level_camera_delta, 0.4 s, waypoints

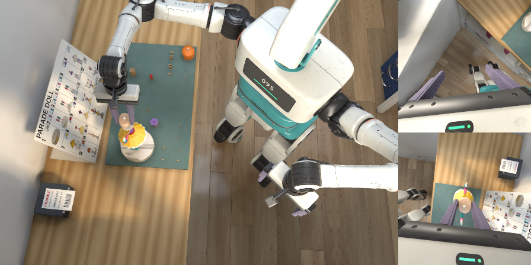R -232 1118 441, -1 97 -23, -100 0 6, 41. L 258 1033 172, 0 100 0, -69 0 73, 128. Base. Camera 1436, 2 94 33, 100 -2 0

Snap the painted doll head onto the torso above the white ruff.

R500503500500500500513 L500500500 B500500500
